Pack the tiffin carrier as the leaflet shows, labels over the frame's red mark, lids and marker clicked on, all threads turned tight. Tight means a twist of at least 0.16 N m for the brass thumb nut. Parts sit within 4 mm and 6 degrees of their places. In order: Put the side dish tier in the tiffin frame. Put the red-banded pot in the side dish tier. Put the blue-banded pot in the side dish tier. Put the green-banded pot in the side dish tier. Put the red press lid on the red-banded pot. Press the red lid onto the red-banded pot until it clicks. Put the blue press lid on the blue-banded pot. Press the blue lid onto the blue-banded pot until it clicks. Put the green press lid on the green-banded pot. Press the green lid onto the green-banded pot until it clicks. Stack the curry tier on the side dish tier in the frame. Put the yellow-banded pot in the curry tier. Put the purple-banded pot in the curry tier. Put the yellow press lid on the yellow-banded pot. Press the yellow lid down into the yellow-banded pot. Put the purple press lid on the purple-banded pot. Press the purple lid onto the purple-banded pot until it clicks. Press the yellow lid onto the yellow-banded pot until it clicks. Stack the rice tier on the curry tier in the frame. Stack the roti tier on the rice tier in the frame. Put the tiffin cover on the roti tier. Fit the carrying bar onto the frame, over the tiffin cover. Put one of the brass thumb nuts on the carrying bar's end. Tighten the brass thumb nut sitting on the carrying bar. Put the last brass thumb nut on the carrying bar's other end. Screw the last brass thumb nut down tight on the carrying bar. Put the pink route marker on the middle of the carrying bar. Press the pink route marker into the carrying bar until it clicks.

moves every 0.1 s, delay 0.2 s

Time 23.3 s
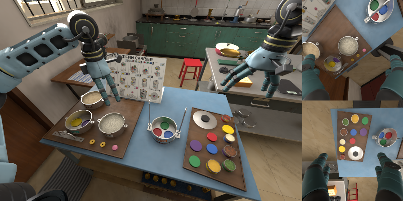C544 R581560330500600500403500524112t519434631i519566631m481566631r481434631e604518258 L453572342501600500555500416112t519586619i519413618m481415619r481586619e397541298 E514544

hold
hold
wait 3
L501499499
hold
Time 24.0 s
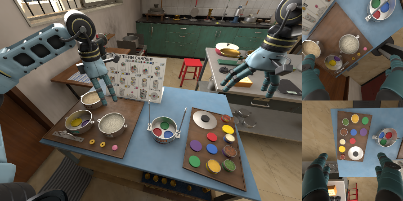C544 R581560330500600500403500524112t519434631i519566631m481566631r481434631e604518258 L452572342500600500555500417112t519586619i519413618m481415619r481586619e395542297 E514544

L501499499
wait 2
B500500505
B500501519
B500502536
B501503546
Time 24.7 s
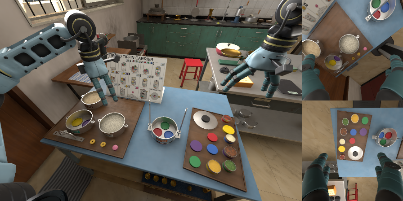C544 R581560330500600500403500524112t519434631i519566631m481566631r481434631e604518257 L452571342500600500555500417112t519586619i519413618m481415619r481586619e396541297 E514544

B501503543
B500502529
hold
hold
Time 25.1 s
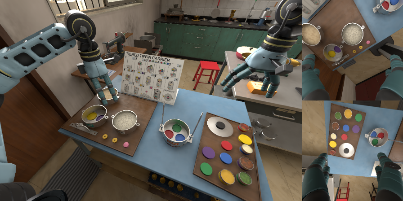C544 R581560330500600500403500524112t519434631i519566631m481566631r481434631e605518256 L452572342500600500555500417112t519586619i519413618m481415619r481586619e397541297 E514544

hold
hold
hold
hold
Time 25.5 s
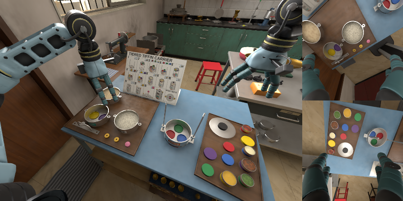C544 R581560330500600500403500524112t519434631i519566631m481566631r481434631e604518258 L452571342500600500555500417112t519586619i519413618m481415619r481586619e395541297 E513544

hold
hold
E499500
E486502
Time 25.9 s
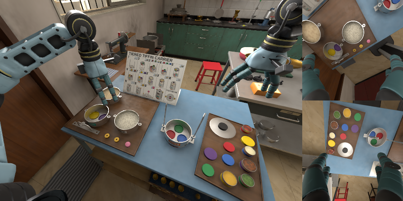C544 R581560330500600500403500524112t519434631i519566631m481566631r481434631e604518258 L452571342500600500555500417112t519586619i519413618m481415619r481586619e396541297 E514544

E459506
E427511
E407514
E407514
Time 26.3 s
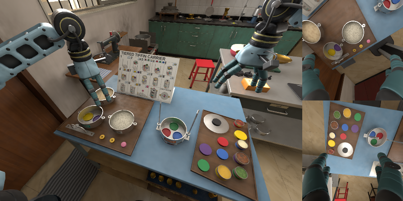C545 R571560337500600500401500515112t519434631i519566631m481566631r481434631e601518267 L442571337500600500563500422112t519586619i519413618m481415619r481586619e390541287 E508545

E429511
hold
hold
hold
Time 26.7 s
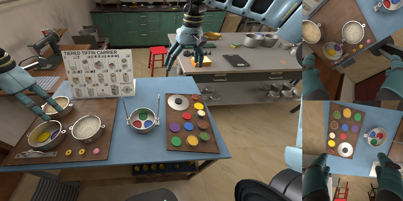C548 R529559357500600500402500479112t519434631i519566631m481566631r481434631e581517302 L408570311500600500586500449112t519586619i519413618m481415619r481586619e377540245 E487548

hold
hold
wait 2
R508510504500494500500t500512500i500488500m500488500r500512500
R517522510499486500500
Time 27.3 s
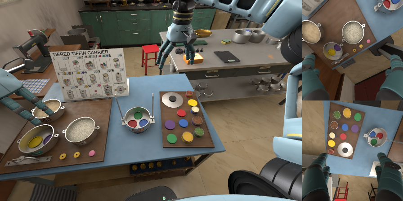C548 R524559358500600500403500475112t519434631i519566631m481566631r481434631e578516305 L405570307500600500588500453112t519586619i519413618m481415619r481586619e376540241 E485548

R529538519499478499500t500511500i500489500m500489500r500511500
R537549525498471499500t500510499i500490499m500490499r500510499
R542556528498467499500t500511500i500490500m500490500r500510500
R544559528499465499500t500511500i500489500m500489500r500511500
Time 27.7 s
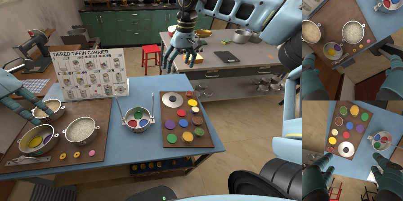C548 R530567362501600499409500458090t519447631i519554632m481554632r481446632e581520306 L405570307500600500588500453112t519586619i519413618m481415619r481586619e376540241 E485548

R545560528499465498500t500512500i500489500m500489500r500511500
R545560529500464498500t500504500i500489500m500489500r500511500
R545560529500464498500t500505500i500496500m500496500r500504500
R544560529500464498500i500496500m500496500r500504500
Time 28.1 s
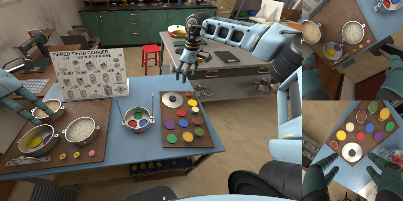C548 R545588372503600496435499424063t519461631i519541631m481541631r481459631e584530309 L405570307500600500588500453112t519586619i519413618m481415619r481586619e376540241 E485548

R543558528501466497500t500507499i500492499m500492499r500508499
R540553526501468497500t500501500i500498500m500498500r500502500
R533543521502474497500
R524531515502481498500i500502500m500502500r500498500
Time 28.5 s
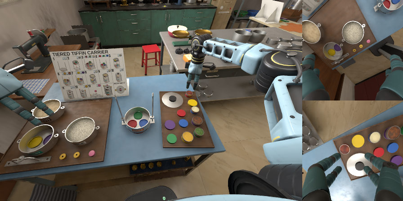C548 R561609383506600497472498404051t519466631i519534631m481534631r481466631e583541312 L405570307500600500588500453112t519586619i519413618m481415619r481586619e376540240 E485548

R513517508502489499500
hold
hold
hold
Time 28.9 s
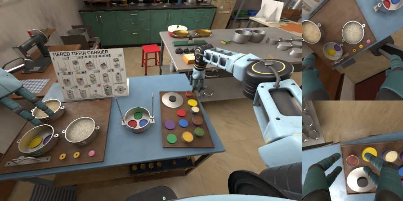C548 R568619388508600499493499400054t519465631i519535631m481535631r481465631e579549314 L405570307500600500588500453112t519586619i519413618m481415619r481586619e376540240 E485548

hold
hold
hold
R500499498
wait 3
R500508498
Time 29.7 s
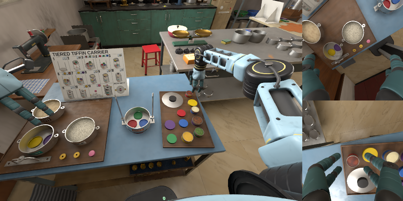C548 R568620388509600500494500400054t519465631i519535631m481535631r481465631e579549314 L405570307500600500588500453112t519586619i519413618m481415619r481586619e376540241 E485548

R499518498
R499525498
R499525499
R499522499
R500518498
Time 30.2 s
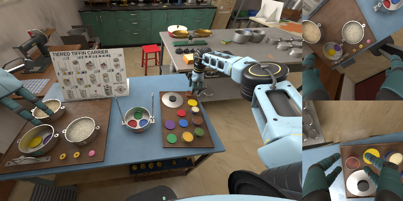C548 R568625388509600500494500400054t519465631i519535631m481535631r481465631e578552315 L405570307500600500588500453112t519586619i519413618m481415619r481586619e376540241 E485548

R500511498
R500505498
hold
hold
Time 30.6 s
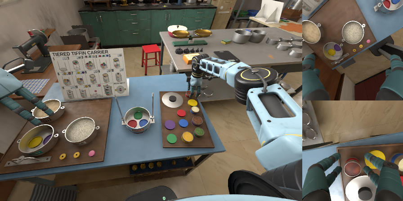C548 R568631388509600500494500400054t519465631i519535631m481535631r481465631e576556315 L405570307500600500588500453112t519586619i519413618m481415619r481586619e376540240 E485548

R500500499t500506500i500494500m500494500r500506500
Rt500512500i500488500m500488500r500512500
R500500498t500512500i500488500m500488500r500512500
Rt500511500i500488500m500488500r500512500
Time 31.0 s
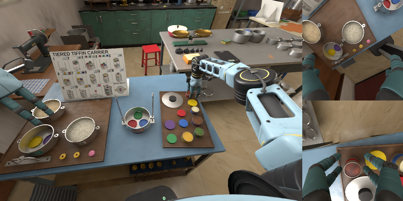C548 R568632388509600500494500400049t519468631i519533631m481533631r481467631e576556315 L405570307500600500588500453112t519586619i519413618m481415619r481586619e376540241 E485548

Rt500501499i500497499m500496499r500504499
Rt500501498i500495498m500491497r500510497
Rt500504497i500492496m500485495r500515495
Ri500492497
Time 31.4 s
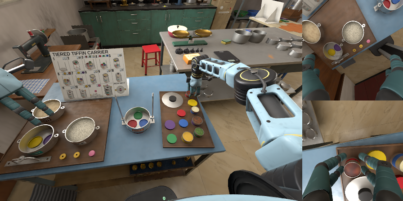C548 R568632388509600500494500400028t519478631i519522631m481528632r481472632e576556315 L405570307500600500588500453112t519586619i519413618m481415619r481586619e376540241 E485548

hold
Rt500501500
Ri500499500
hold
R500495499
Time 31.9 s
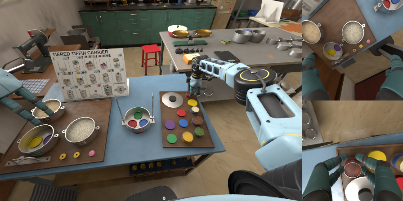C548 R568633388509600500494500400015t519482629i519514628m481527631r481473631e576556315 L405570307500600500588500453112t519586619i519413618m481415619r481586619e376540240 E485548

R500489499
R498476497500499500500
R495462495500497500500e509476498 Le501500503
R484453488500494500500
R471451480500492500500
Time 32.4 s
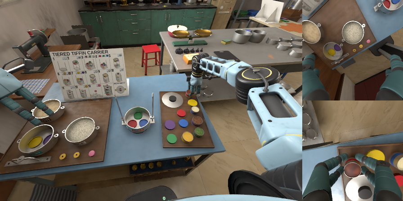C548 R568629388509600500494500400015t519482629i519514628m481527631r481473631e577554315 L405570307500600500588500453112t519586619i519413618m481415619r481586619e376540240 E485548

R458453472499491500500
R451454468499490500500
R447454467499490500500
R447454467499490500500
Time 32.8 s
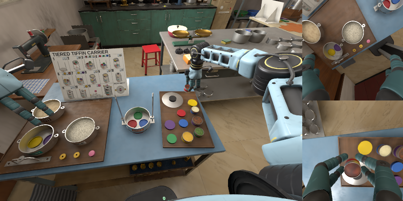C548 R561615384509600501501501400015t519482629i519514628m481527631r481473631e583543312 L405570307500600500588500453112t519586619i519413618m481415619r481586619e376540241 E485548

R447454466499490500500
R447455466499489500500
R446455466499489501500
R446455466499489501500e477476501
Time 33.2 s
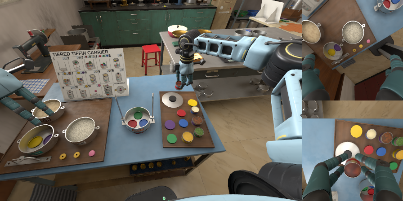C548 R541597372509600502515501401015t519482629i519514628m481527631r481473631e583534311 L405570307500600500588500453112t519586619i519413618m481415619r481586619e376540241 E485548

R447455466499490500500
R447455467499490500500
R451460470499491500500
R458469473499492501500
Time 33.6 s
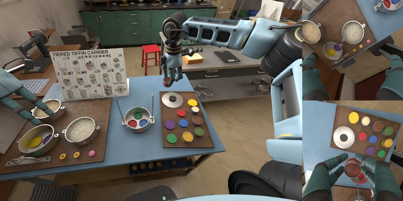C548 R524584362508600503526501403015t519482629i519514628m481527631r481473631e577526310 L405570307500600500588500453112t519586619i519413618m481415619r481586619e376540241 E485548

R459481474499492501500
R455490471499492501500
R452496469499492500500
R453500470500492500500
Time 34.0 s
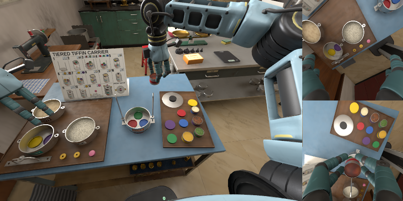C548 R508571352509600504536501407015t519482629i519514628m481527631r481473631e568521311 L405570307500600500588500453112t519586619i519413618m481415619r481586619e377540241 E485548

R459509473500493500500
R466522477500493501500
R473539482500493501500
R478555485500492501500e483518507
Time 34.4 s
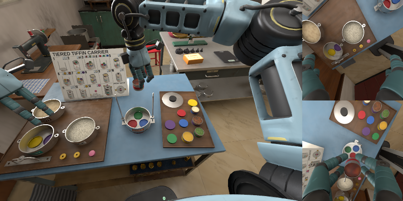C548 R490570341509600504546500411015t519482629i519514628m481527631r481473631e557519311 L405570307500600500588500453112t519586619i519413618m481415619r481586619e377540241 E485548

R485566490500493501500
R493573494
R499574497
R502573499
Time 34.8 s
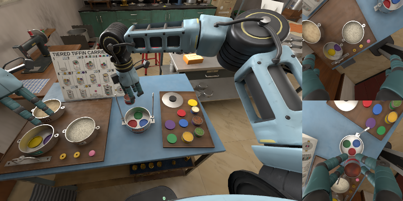C548 R480587336508600505554500416015t519482629i519514628m481527631r481473631e550525313 L405570307500600500588500453112t519586619i519413618m481415619r481586619e377540241 E485548

R502563499
R502549499
R502531499
R502516500
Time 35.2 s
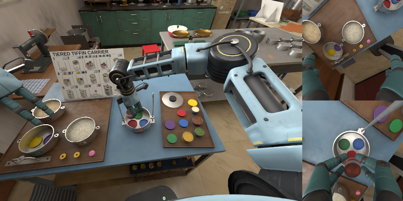C548 R480612335508600505555500416015t519482629i519514628m481527631r481473631e547536316 L405570307500600500588500453112t519586619i519413618m481415619r481586619e377540241 E485548

hold
hold
hold
hold
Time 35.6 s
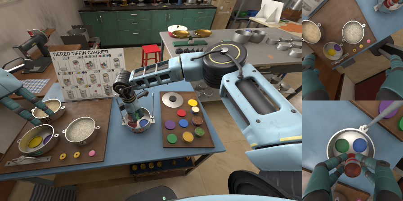C548 R480621335508600505555500416015t519482629i519514628m481527631r481473631e546540317 L405570307500600500588500453112t519586619i519413618m481415619r481586619e377540241 E485548

hold
R502499499
R503499499
hold
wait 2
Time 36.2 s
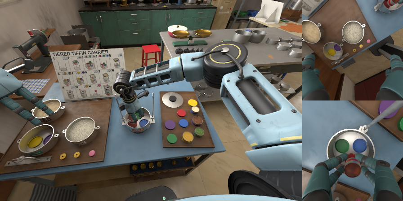C548 R480621336507600505555500416015t519482629i519514628m481527631r481473631e547540317 L405570307500600500588500453112t519586619i519413618m481415619r481586619e377540241 E485548

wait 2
R499509500
R497519500
R496524500
R497521500
R499516500
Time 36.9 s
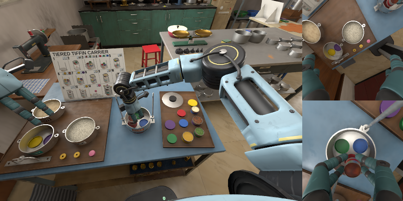C548 R479623336507600505555500416015t519482629i519514628m481527631r481473631e545541317 L405570307500600500588500453112t519586619i519413618m481415619r481586619e377540241 E485548

R500511500
R501507499
hold
R501500499
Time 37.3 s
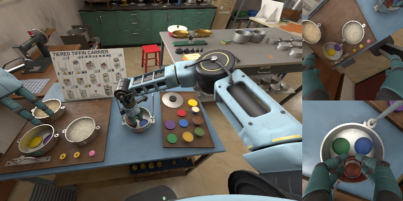C548 R479630336508600505555500416015t519482629i519514628m481527631r481473631e543545317 L405570307500600500588500453112t519586619i519413618m481415619r481586619e377540241 E485548

Rm500486496
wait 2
Rt500498501i500503501m500489497r500512497
R501500499t500492502i500510502m500496499r500504499
Rt500487502i500517503m500504500r500497500
Rt500488501i500516502m500505500r500495500
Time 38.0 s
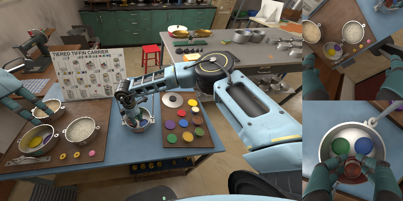C548 R478631336507600505555500416017t519481629i519515628m481527631r481472631e543546317 L405570307500600500588500453112t519586619i519413618m481415619r481586619e377540241 E485548

Rm500505500r500495500
R501500500
Rm500501500r500499500
hold
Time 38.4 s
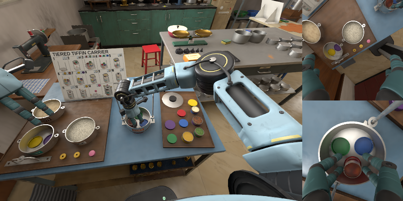C548 R478631336507600505555500416046t519468631i519531631m481532631r481468631e543546317 L405570307500600500588500453112t519586619i519413618m481415619r481586619e377540241 E485548

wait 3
R504485498
R507468497
R507447497e513470498
R506432498e513465496
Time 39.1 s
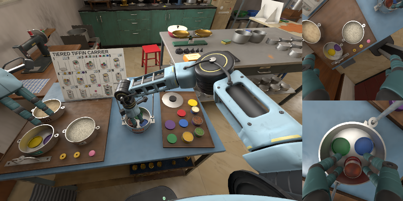C548 R479630336507600505555500416048t519468631i519532631m481533631r481467631e544545317 L405570307500600500588500453112t519586619i519413618m481415619r481586619e377540241 E485548

R504423499e511463493
R502419499
R501419499
R501421499t500497500i500503500m500503500r500497500
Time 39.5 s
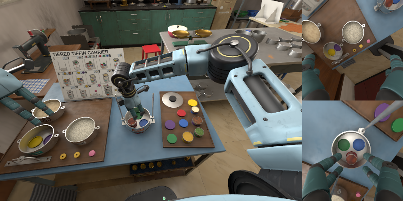C548 R480609335507600506555501416048t519468631i519532631m481533631r481467631e549534316 L405570307500600500588500453112t519586619i519413618m481415619r481586619e377540241 E485548

R503430500498501501500
R508444501498502502500m500502500r500498500
R520465505498504503500
R534483510498505504500
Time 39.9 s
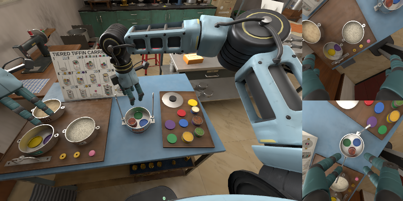C548 R480582336507600505555501416052t519466631i519534631m481534631r481466631e551523313 L405570307500600500588500453112t519586619i519413618m481415619r481586619e377540241 E485548

R553495514497507505500
R567499516496509506500e563507494
R573500516496509507500e567510489
R570501514497509507500e562512485
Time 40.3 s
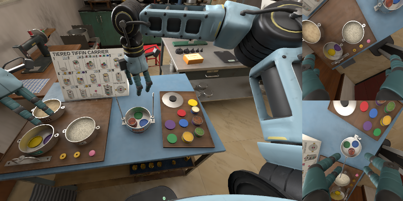C548 R490573339502600503550501413054t519465631i519535631m481535631r481465631e562521312 L405570307500600500588500453112t519586619i519413618m481415619r481586619e377540241 E485548

R558506511497507506500
R547514509498507504500
R543527509498507505500
R546540510498508506500
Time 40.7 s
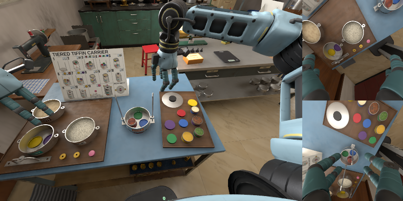C548 R513574344493600499540502408054t519465631i519535631m481535631r481465631e584525307 L405570307500600500588500453112t519586619i519413618m481415619r481586619e376540241 E485548

R552550511498509507500
R555554511498510508500
R557556511498510508500
R557557511499510508500
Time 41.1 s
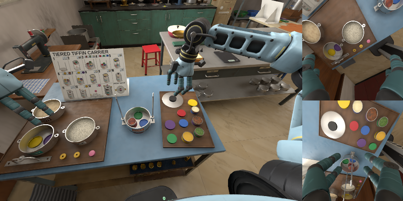C548 R529586347485599498531502405054t519465631i519535631m481535631r481465631e598534301 L405570307500600500588500453112t519586619i519413618m481415619r481586619e376540241 E485548

R555555510499510508500
R551551509500509507500
R542541507500508506500
R531530505501506504500
